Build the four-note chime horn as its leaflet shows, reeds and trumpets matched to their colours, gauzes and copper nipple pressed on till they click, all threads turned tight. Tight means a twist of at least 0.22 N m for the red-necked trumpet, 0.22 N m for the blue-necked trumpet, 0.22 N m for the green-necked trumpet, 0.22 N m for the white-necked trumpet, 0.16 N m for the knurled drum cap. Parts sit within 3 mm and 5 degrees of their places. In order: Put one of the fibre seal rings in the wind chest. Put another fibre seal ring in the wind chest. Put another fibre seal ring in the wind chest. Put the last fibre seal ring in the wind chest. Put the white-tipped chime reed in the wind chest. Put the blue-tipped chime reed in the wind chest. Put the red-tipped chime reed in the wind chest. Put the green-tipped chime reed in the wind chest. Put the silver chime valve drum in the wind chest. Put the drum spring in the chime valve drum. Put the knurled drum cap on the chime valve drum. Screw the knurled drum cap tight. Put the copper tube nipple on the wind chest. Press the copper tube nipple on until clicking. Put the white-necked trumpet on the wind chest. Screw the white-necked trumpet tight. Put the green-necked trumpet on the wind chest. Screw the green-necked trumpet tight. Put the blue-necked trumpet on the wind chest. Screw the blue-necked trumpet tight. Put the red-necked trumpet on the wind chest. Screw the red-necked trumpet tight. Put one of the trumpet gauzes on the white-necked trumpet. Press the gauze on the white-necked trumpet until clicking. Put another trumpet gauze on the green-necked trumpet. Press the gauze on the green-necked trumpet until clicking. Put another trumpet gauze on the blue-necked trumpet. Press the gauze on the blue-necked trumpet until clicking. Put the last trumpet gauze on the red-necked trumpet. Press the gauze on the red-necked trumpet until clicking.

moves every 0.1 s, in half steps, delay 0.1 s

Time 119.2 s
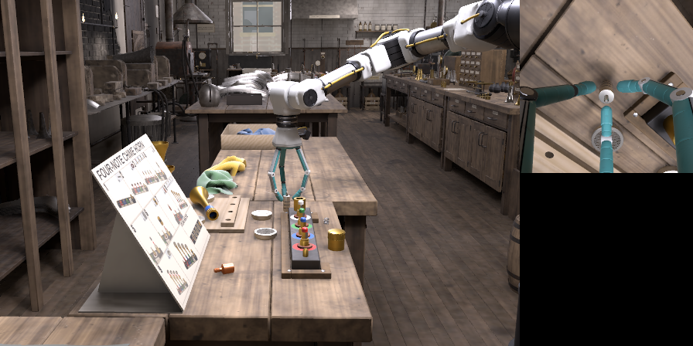C513 R522605648500600500520500402032t500478699i520511700m481511700e605501675

hold
hold
hold
R501496498
R500496500
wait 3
Rt500502500i497499500m503498500
Rt500505500i495497500m505497500
Rm505497500
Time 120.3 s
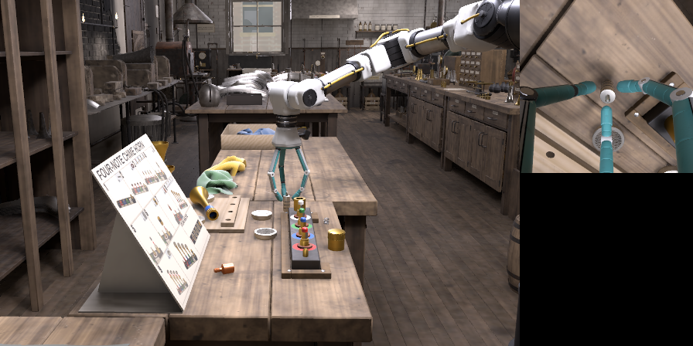C513 R522604648500600500520500402031t500478699i519511700m481511700e605501675

Rt500505500i495497500m505497500
Rt500504500i495497500m505497500
Rt500504500i495497500m505497500
Rt500505500i500500499m501500499
Rt500503498i494497497m506496497
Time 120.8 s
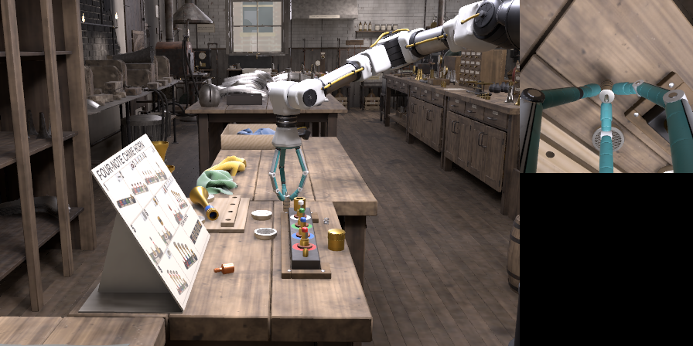C513 R522604648500600500520500402017t500485700i514507700m487507701e605501675

Rt500507497i488493495m512493495
Rt500509496i483490494m516490493
R504492498t500510497i485492495
R505474496m516492494
R506452492
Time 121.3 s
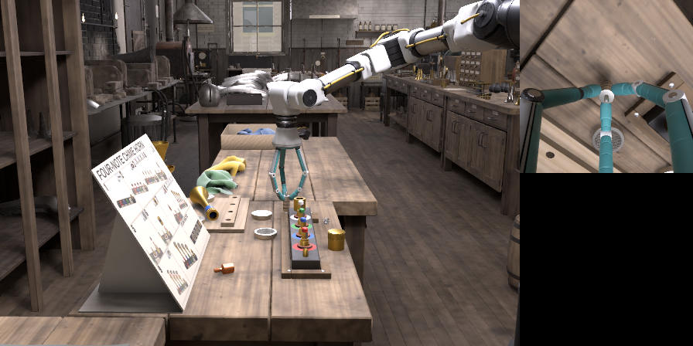C513 R522604648500600500520500402015t500486699i512506699m488506699e605501675

R509426472500496500500
R517412448500490500500
R521410424500486500500
R525416408500482500500
R529434399498480499500
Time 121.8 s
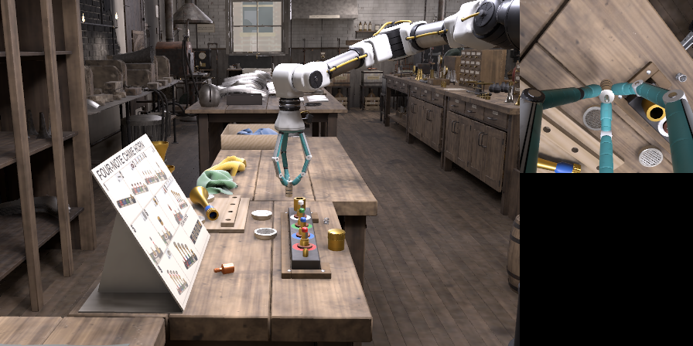C513 R524590640500600500525500403015t500486699i513507699m488507699e606494677

R529452399498480499500
R523486421498486499500
R517512448500490500500
R510520475
hold
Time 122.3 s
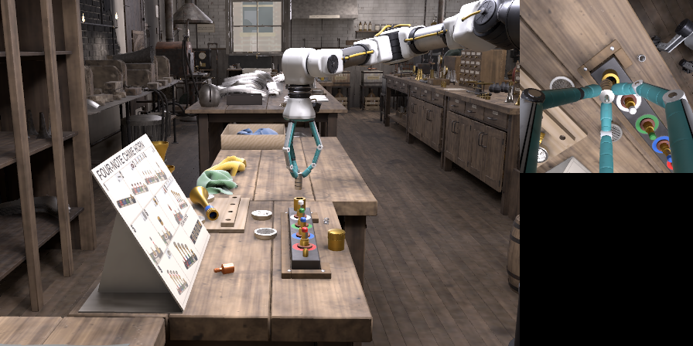C513 R529583622500600500537500407015t500486699i513507699m488507699e603499675

Ri484493494
hold
hold
R503502500
R503506500
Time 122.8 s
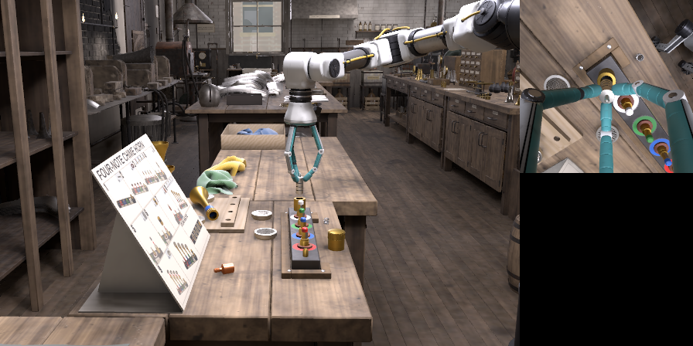C513 R529584621500600500538500407015t500487699i512507699m488507699e603500674

R504510498
R504512498500498500500
R504514498500488500500
R501516498500476500500
R501522498500478500500
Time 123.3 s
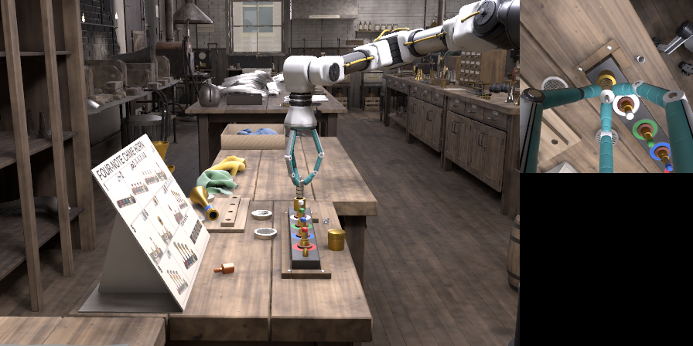C513 R530587621500600500540500408015t500487699i512507699m488507699e603501674

R504530498
R504534498
R503534500
R503522500
hold
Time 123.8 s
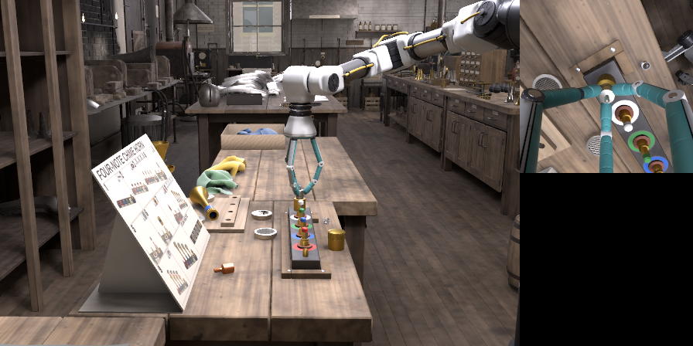C513 R530594621500600500548500412015t500487699i512507699m488507699e603504673

hold
hold
hold
R502498497t500505498i492496497m508496497
Rt500499500i500500501m500500501
Ri501500500m499500500
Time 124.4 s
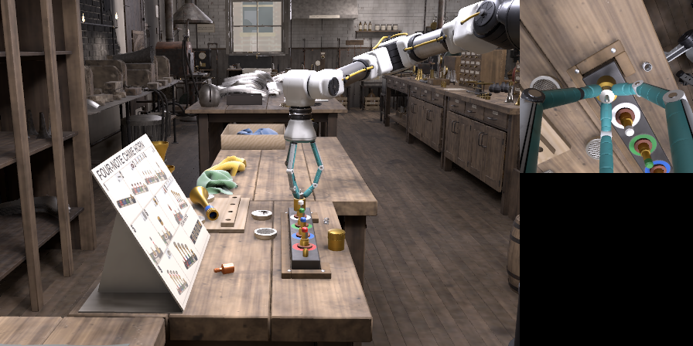C513 R530596621500600500548500412015t500486699i513507699m488507699e603505673

Rt500498500i501501500m499501500
Rt500498500i501501499m499501499
Rt500498500i502501500m498501500
Rt500494500i505503500m494503500
Rm495503500
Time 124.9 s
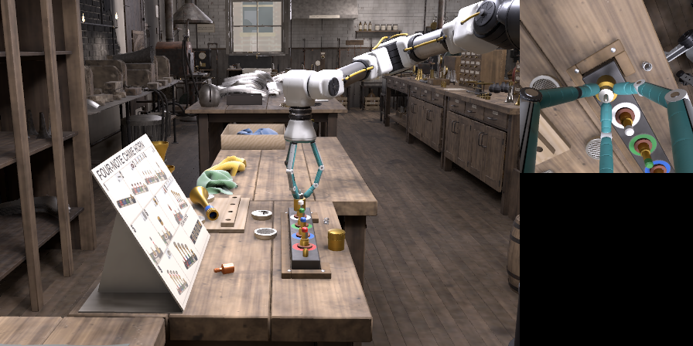C513 R530596621500600500548500412021t500483699i515508700m485508700e603505673

hold
Rt500499501
R503486500
R503468500
R515450496500502500500t500501500i498499500m502499500
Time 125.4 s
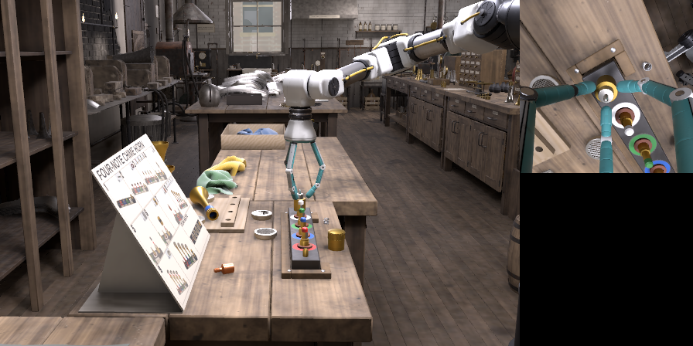C513 R530596621500600500548500412032t500478700i519511700m481511700e603505673

R536446491500506500500t500506498i493496498m507496498
R561468486500512500500t500503500i498499500m502499500
R579508482500516500500t500503499i496498499m503498499
R581550481500516500500t500499501i502501501m498501501
R569576485498514499500
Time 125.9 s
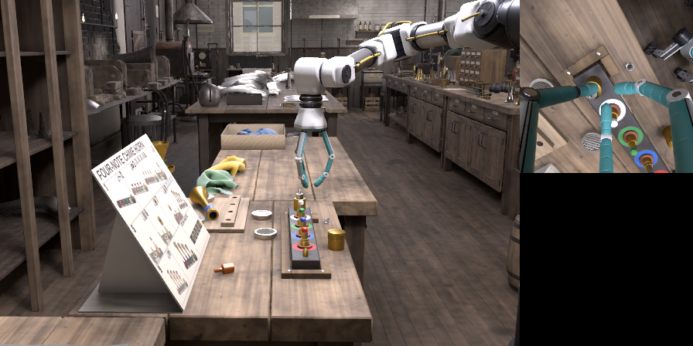C513 R538589619500600500543501410023t500481699i515509699m484509699e606494677

R547580489
R526570494
R512548496500502500500
R507526497
hold
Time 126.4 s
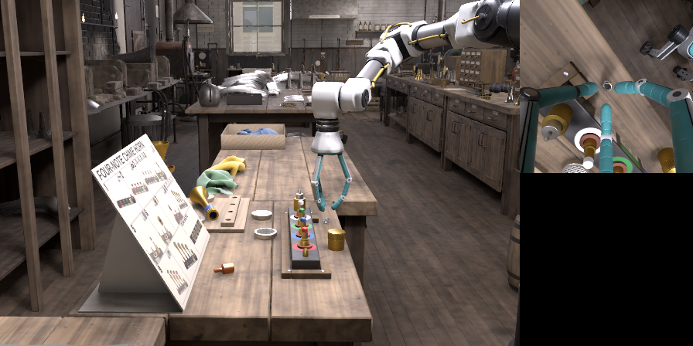C513 R548604617501600500537500407025t500481700i516509700m483509700e607496677

hold
hold
R501510496
R501524496
R501536496
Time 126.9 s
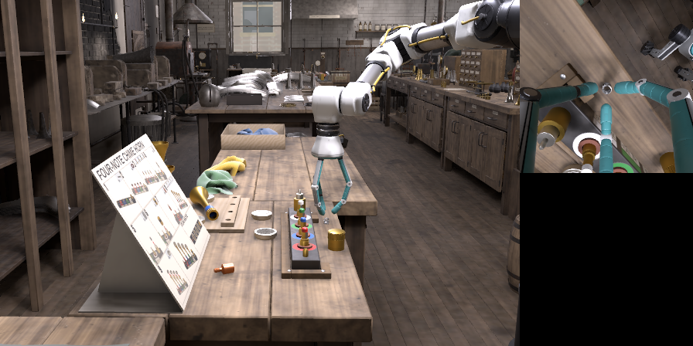C513 R547607617500600500537500407026t500481700i516509700m483509700e607498677

R502534497
R502522497
hold
R503500500
R503498500
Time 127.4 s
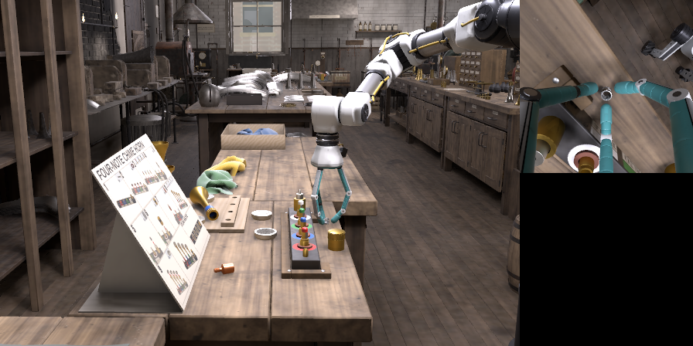C513 R547612617500600500537500407026t500481700i516509700m483509700e607503676

hold
Rt500503500i497499500m503499500
Rt500505500i495497500m505498500
Rt500505500m505497500
Rt500505500i495497500m504497500
Rt500505500i495497500m504497500
Rt500505500i495497500m505497500
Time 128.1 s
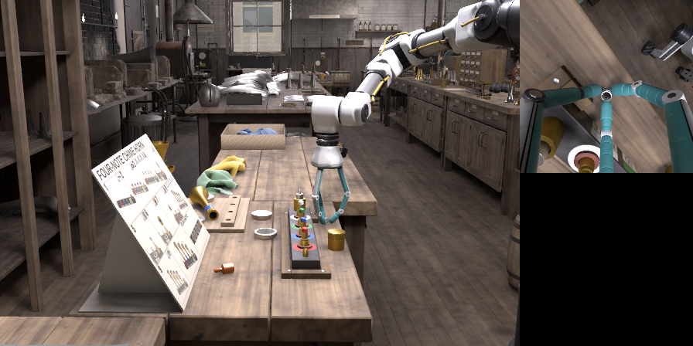C513 R547612617500600500537500407014t500487700i511506700m489507700e607503676

Rt500503499i497498499m503498499
Rt500506497i491495496m508495496
Rt500510495i486492493m513493493
Rt500511496i485491493m514492494
R503494500i486491494
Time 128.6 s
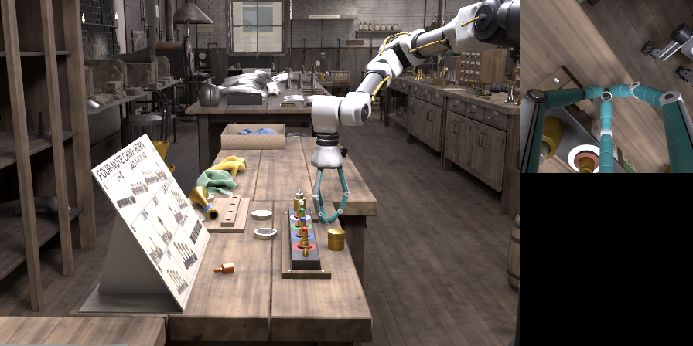C513 R547612617500600500537500407009t500489699i509506700m490505699e607503676

R503476500i487491494
R501454498
R490426500500502500500
R479408502500504500500
R463396508500508500500
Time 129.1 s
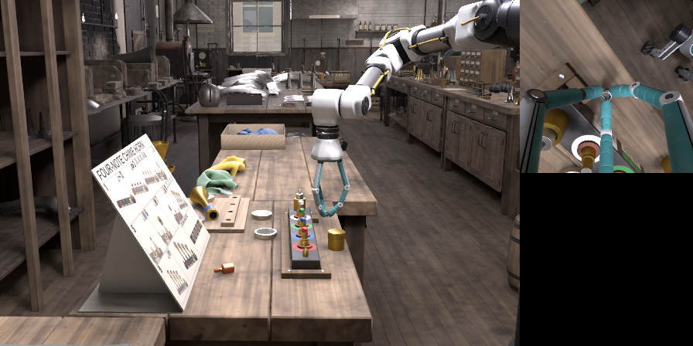C513 R547606617500600500536500407009t500489699i509505699m491505699e607499677

R449398511500510500500
R434408515500514500500
R429426514500514500500
R442464513500512500500
R461498507500508500500
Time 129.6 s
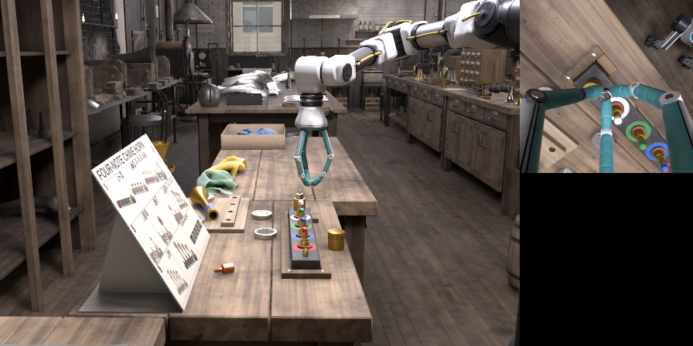C513 R535586620500600500529500404009t500489699i509505699m491505699e605496676

R483514503
hold
hold
hold
R503502500
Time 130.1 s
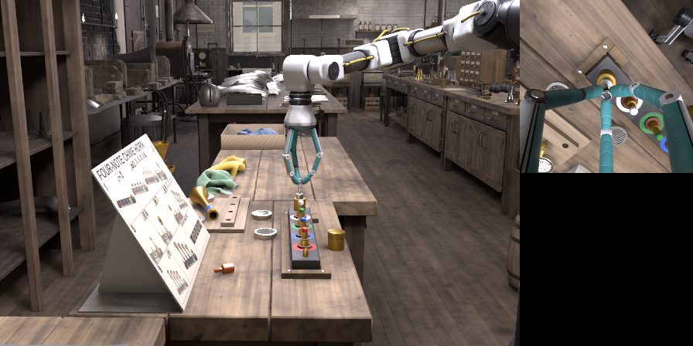C513 R529586621500600500525500403009t500489699i509505699m491505699e603501674

R501508498
R501510498
R502510497
R503512500
R504516498
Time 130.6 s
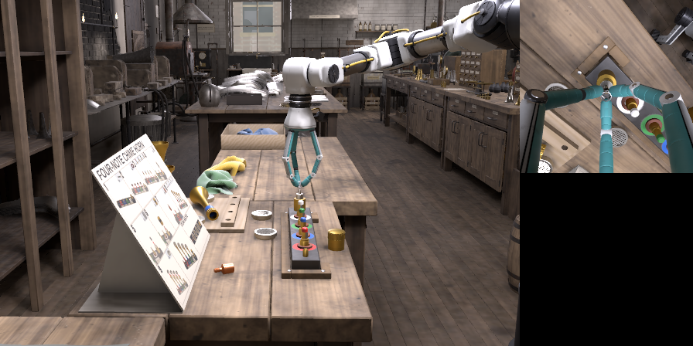C513 R529588621500600500525500403009t500489699i509505699m491505699e603502674

R503518500i487490494
R501516498
R501510498
hold
hold
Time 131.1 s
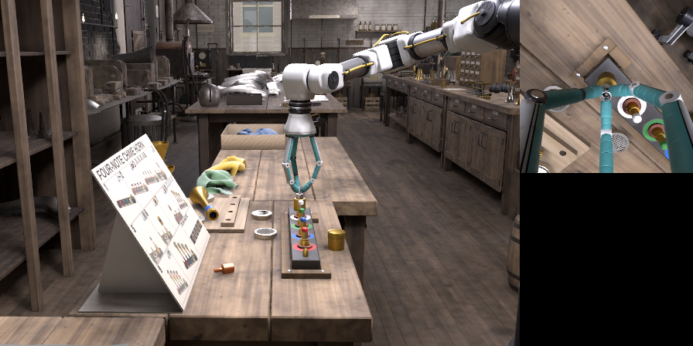C513 R529592621500600500525500403009t500489699i509505699m491505699e603504674

R504498498
hold
Rt500508497i490493495m509494496
Rt500503499i497498499m503498499
Rt500499500i501500500m499500500
Rt500499500i501500500m499501500
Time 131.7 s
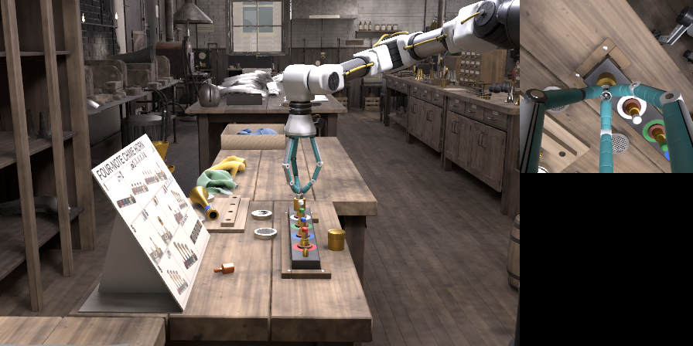C513 R529592621500600500525500403010t500488699i510505699m490505699e603504674

Rt500498500i501501500m499501500
Rt500498500i502501500m498501500
Rt500495500i506503500m495503500
Ri505503500
Rt500497500
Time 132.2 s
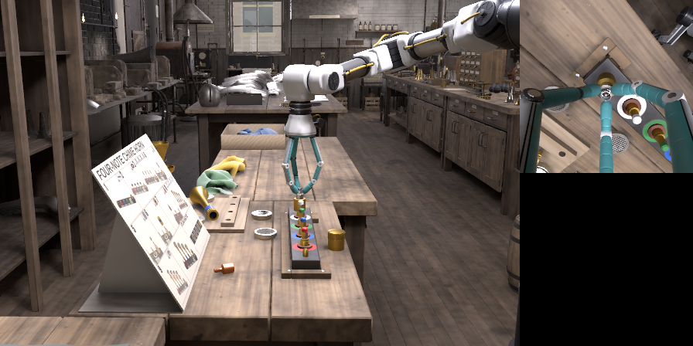C513 R529592621500600500525500403018t500484699i513507700m487507699e603504674

hold
R501494498t500497500i502502500m497502500
R502474497t500492500i507504500m493504500
R505452489t500487500i511507499m488507500
R516440460500494500500t500489500i510506499
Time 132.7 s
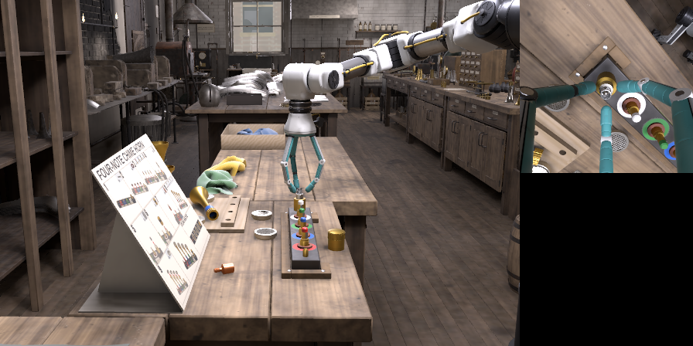C513 R529590621500600500525500403036t500475699i521512700m479512699e603503674

R528446425500488500500i506503500
R539466395500482500500
R542486381501482498500
R544502374500480500500
R544512374500480500500
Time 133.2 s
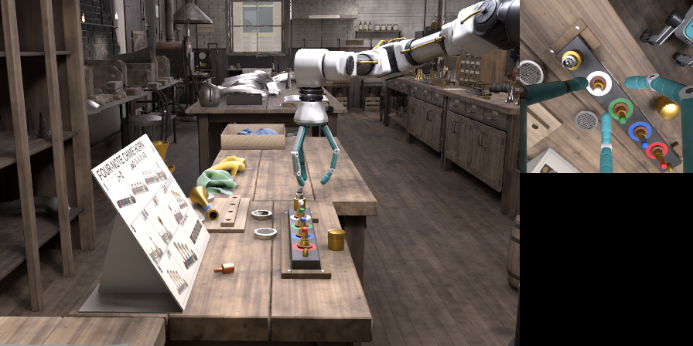C513 R536583602500600500535500406054t500467699i529516700m471516699e599509670

R544522377500480500500
R543530379500482500500
R541542385500482500500
R538552397500484500500
R528558425500488500500
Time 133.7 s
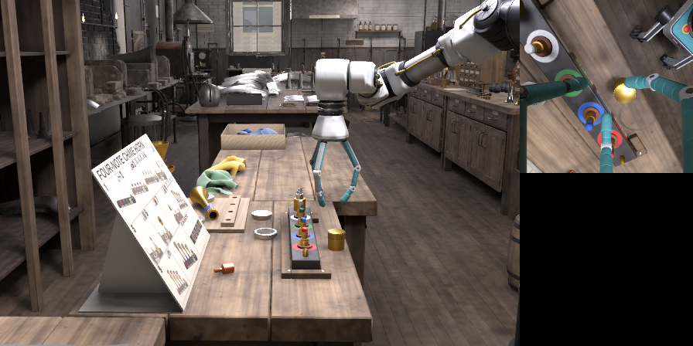C513 R545589576500600500548500412054t500467699i529516700m471516699e591527656

R518554454
R509536480499496502500
hold
R504504498
hold
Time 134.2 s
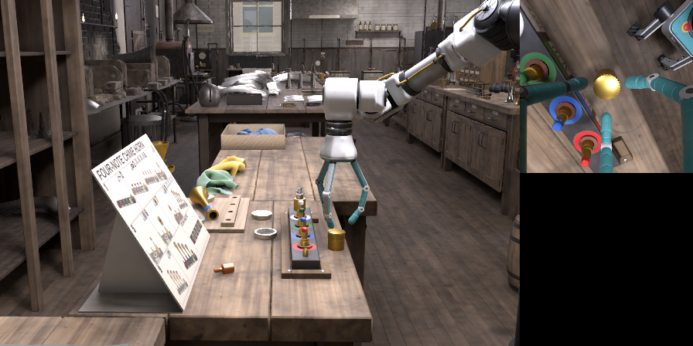C513 R548598568500600500552500415054t500467699i529516700m471516699e589536649

hold
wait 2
R503514500
R502530501
R503542500
R503540500
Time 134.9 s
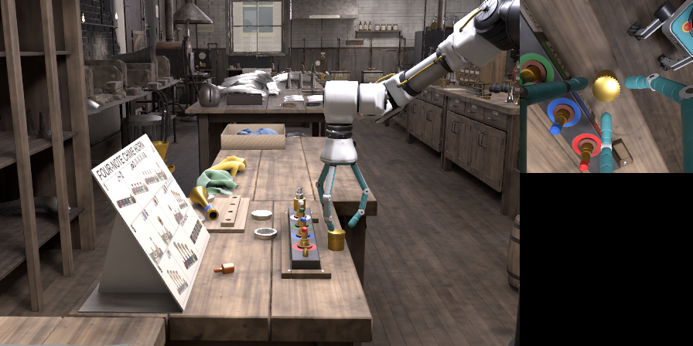C513 R548601568500600500553500415054t500467699i529516700m471516699e590537649

R504526498
hold
hold
hold
Rt500502500i497499500m502499500
Rt500505500i495498500m504498500
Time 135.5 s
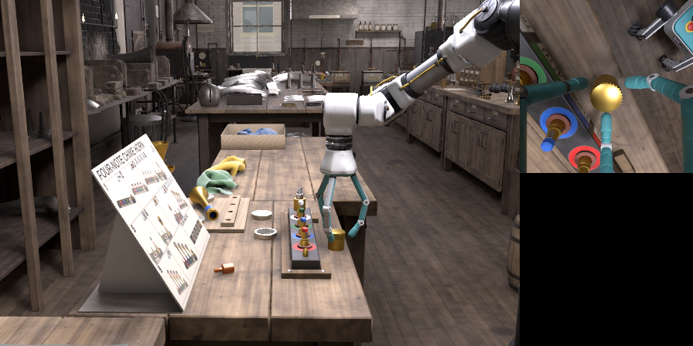C513 R548606568500600500553500415054t500467699i529516700m471516699e592538649

hold
Rt500505500i496497500m504498500
Rt500505500i496497500m504498500
Ri496497500m504498500
Rt500499500i496498500m504498500
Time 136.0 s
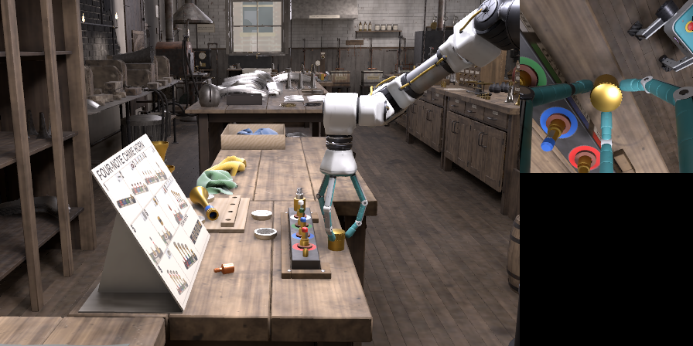C513 R548606568500600500552500415039t500474700i522512700m477513699e592538649

Rt500504499i495497499m505497499
Rt500512496i485492495m514492495
Rt500520494i476486491m524486491
R503494500t500521494i474485490m526485490
R502474501t500519494i474485489
R499448509500494500500m525484490
R489424534500476500500
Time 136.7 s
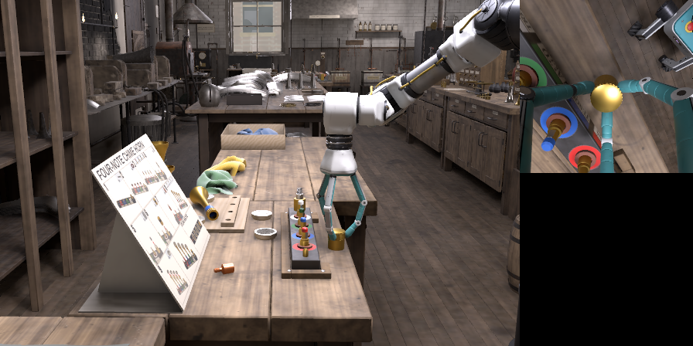C513 R548605568500600500553500415035t500477698i520512699m479513699e591538649

R481412562500456500500m526484490
R473410588500438500500
R469416600501428498500
R465426610501422498500
R463434613500420500500
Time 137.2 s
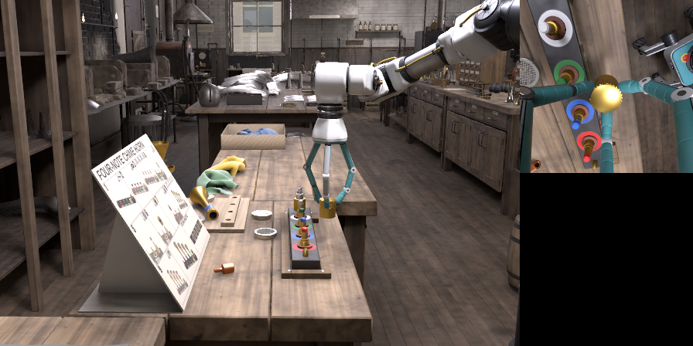C513 R543588582500600500578500437035t500477698i519512699m479513699e592522660

R462442617500418500500
R461448619500416500500
R461460619502414501500
R463476616502416501500
R473504588502436501500
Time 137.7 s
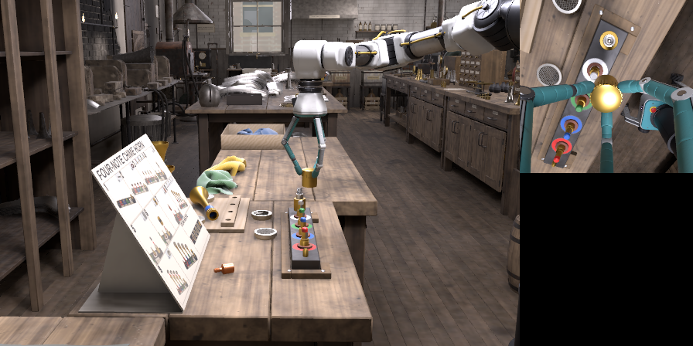C513 R534577608500600499600499495035t500477698i519512699m479513699e599501672

R483524556502458501500
R493526524
R499512509502492501500i475486490
hold
hold
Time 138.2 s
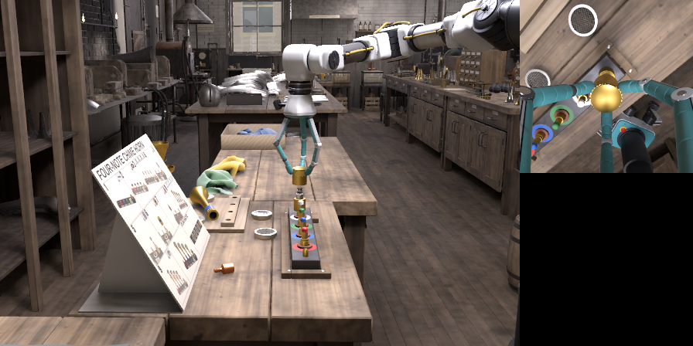C513 R529580621500600500597500526035t500477698i519512699m479513699e603496675

hold
R503502500496500499500
R503506502494500498500
R505520503494500498500
R504532501
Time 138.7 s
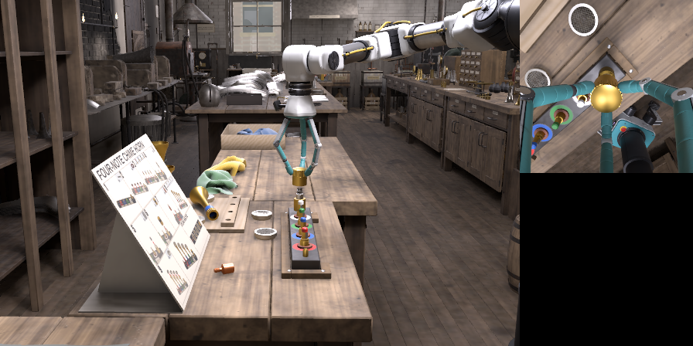C513 R529580621501600498597500526035t500477698i519512699m479513699e603495675

R504542498
R502542497500498500500
R502534497500486500500t500518495m527485489
R502524497500476500500
R502512497500478500500
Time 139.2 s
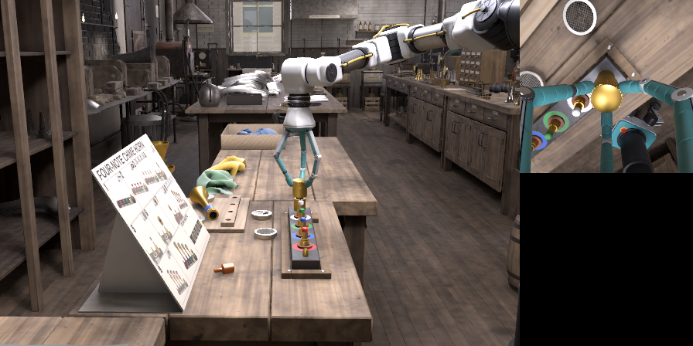C513 R530589621502600497596499528035t500477698i519512699m479513699e603498675

hold
hold
hold
R503500500
R503504500499508502500
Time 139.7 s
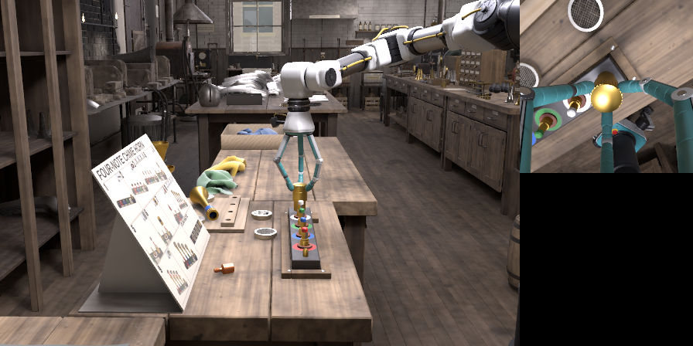C513 R529591621502600497593499537035t500477698i520512699m479513699e603499674

R504504498500546500500
R506500499500590500500
R506498499500622500500i474488491
R507498500500632500500
R507498497500634500500
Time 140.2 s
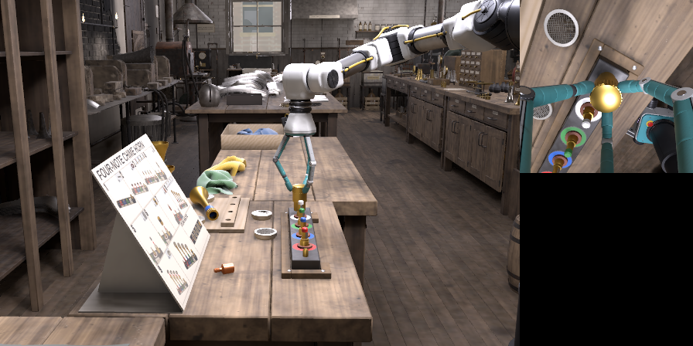C513 R530592621500600497599500485035t500477698i519512699m479513699e603498675

R507498497500636500500
R508498496500636500500
R508498496500636500500
R506498495500636500500
R505498493500636500500
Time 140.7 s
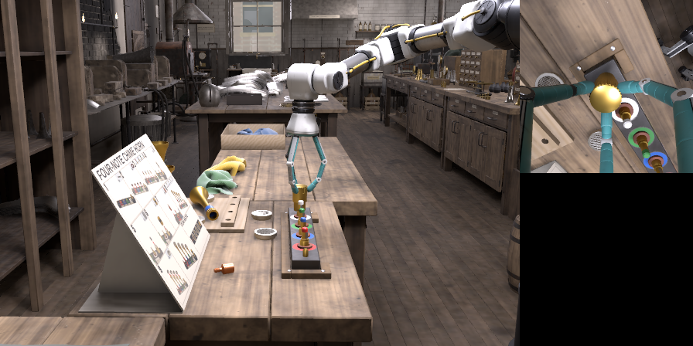C513 R530592621497600499538500407035t500476698i519512699m479513699e604497675

R505498493500636500500
R503498495500636500500
R503498495500636500500
R502498494500636500500
R502498494500636500500
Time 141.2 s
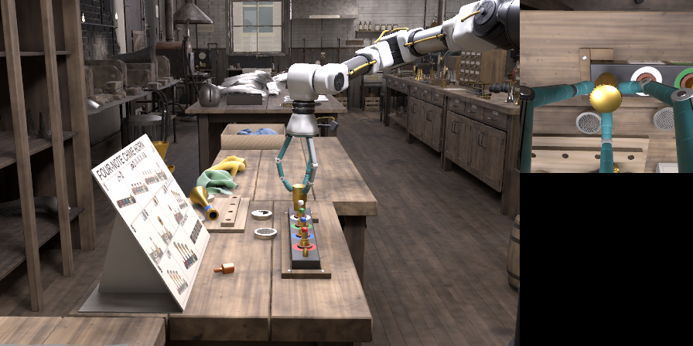C513 R530592621497600502440500420035t500477698i519512699m479513699e603500674

R501498496500636500500e493508495
R501498496499636502500
R501498496500636500500
R500498497500636500500
R500498497500636500500i476486491
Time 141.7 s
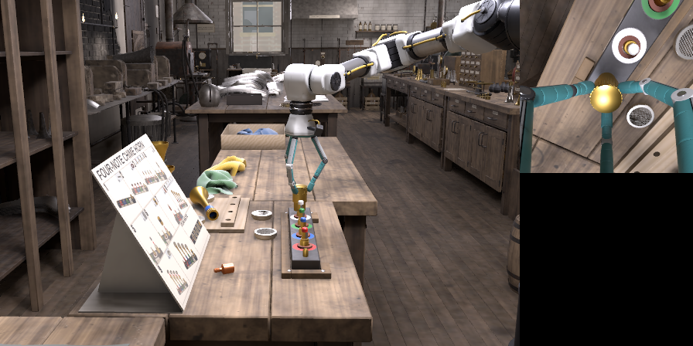C513 R530592620500600503401500511035t500477698i519512699m479513699e602503673

R498498499500636500500
R500498500500636500500
R500498500500636500500
R502498501500636500500
R502498501500636500500
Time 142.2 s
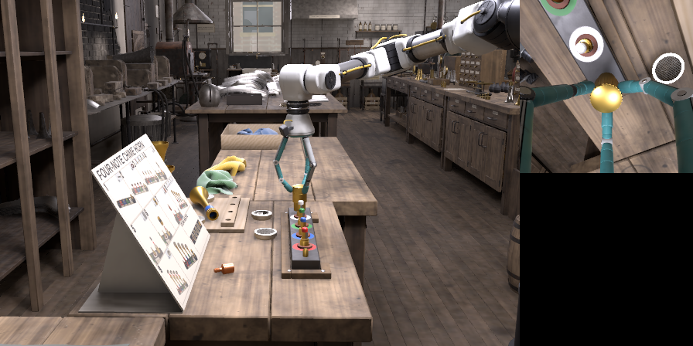C513 R529592621503600501459500591035t500477698i519512699m479513699e601506672

R502498501500630500500
R502498501500592500500
R503498500i474488490m527484489
hold
hold
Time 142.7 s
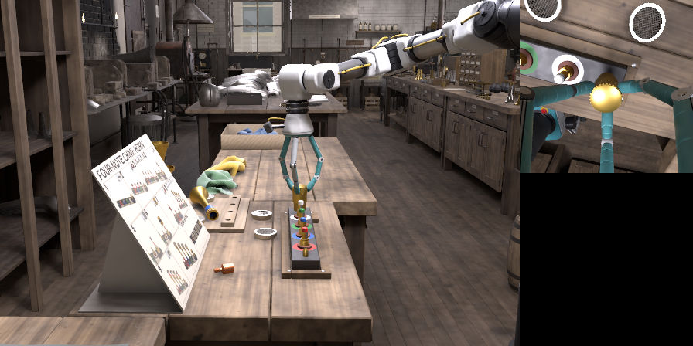C513 R529592621503600499528500596035t500477698i519512699m479513699e602506673

hold
Rt500513497i481490494m520488493
Rt500505499i493497498m507496498
Rt500499500i501500500m500501500
Rt500499500i501501500m499501500
Rt500498500i501501500m499501500
Rt500498500i501501500m498501500
Rt500495500i505503500m496502500
hold
Ri504502500
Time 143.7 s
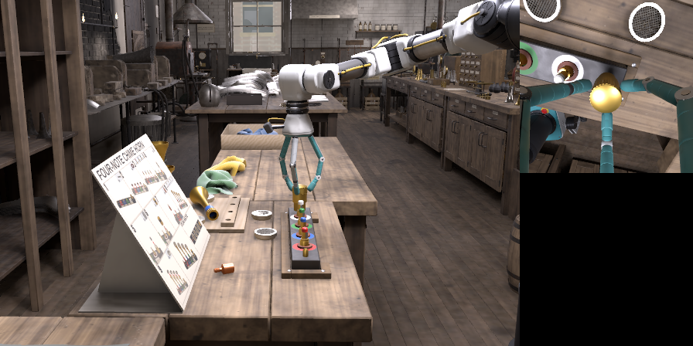C513 R529592621503600499528500596046t500471699i524515699m474516699e602506673

Rt500499500i502500500m499500500
R501498498500492500500
R502498497502452501500t500499501
R504498498502404501500
R505496496503368500500
R505496496503356500500
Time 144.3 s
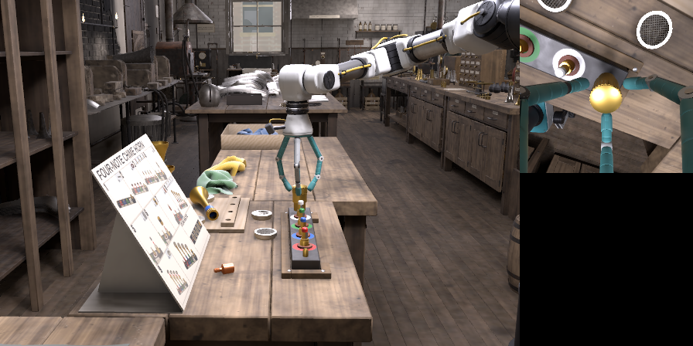C513 R529592621503600500504500600050t500468700i527516699m473516699e602506673

R505496496501354498500
R505498496501354498500
R504496498501354498500
R504498498501354498500
R504496498501354498500
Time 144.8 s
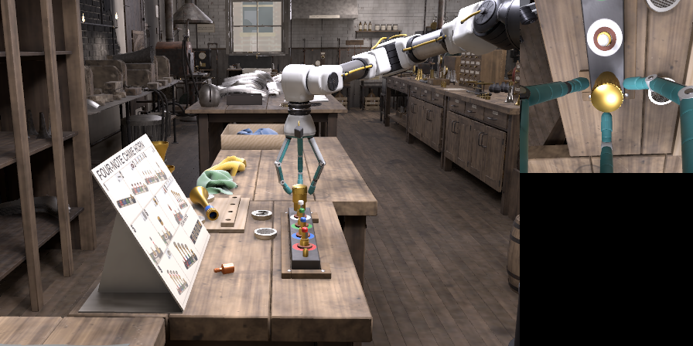C513 R530592621502600504412499548050t500468700i527516699m473516699e601506672

R504496498501354498500
R503496500501352498500
R503496500501352498500
R504498498500352497500
R504498498501354496500
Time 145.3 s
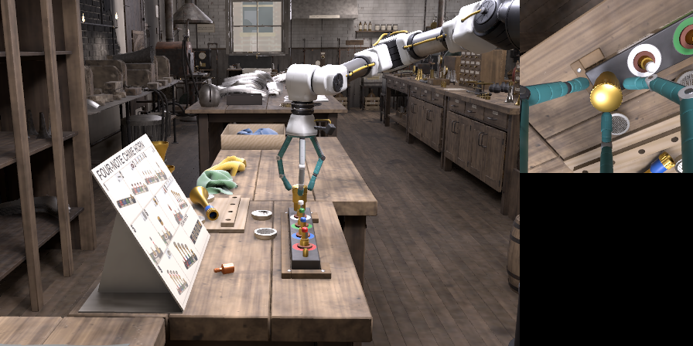C513 R530592621498600504419501442050t500468700i527516699m473516699e602503674

R503498500502354497500
R503498500501354498500
R503498500501354498500
R503496500501354496500
R503496500501354496500
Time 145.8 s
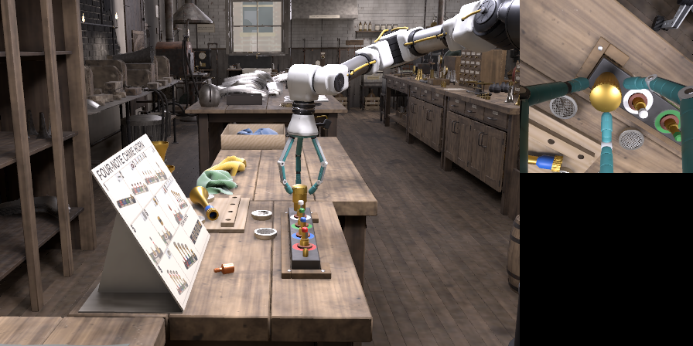C513 R530592621497600501516502401050t500468700i527516699m473516699e603500675

R501496498501352496500
R501498498501352496500
R501498498502360497500t500503500i498499500m502498500
R501498498501404498500t500506500i496498500m504497500
R501496498500450500500
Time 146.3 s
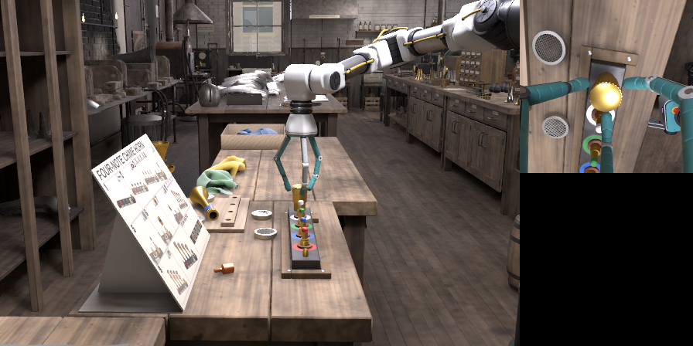C513 R530592621500600500596500471049t500469700i527516699m473516699e602500674

Rt500506500i496498500m504498500
Rt500506500i496498500m504498500
Rt500501499i496498500m504498500
R504498498t500503499i499499500m501499500
Rt500511497i489493497m510494497
Rt500519495i480488493m520488493
